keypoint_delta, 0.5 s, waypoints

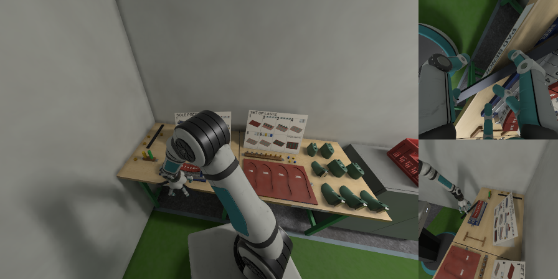R -174 796 429, 3 97 23, 55 -21 81, 78, tips 0 -65 146, 67 -22 152, 10 13 141, -35 48 145, -68 -22 152. Base. Camera 1634, 0 69 72, 100 0 0

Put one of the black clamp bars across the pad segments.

R538488487467495510534509468t500499500i469510499m503505505r496505502l531510499
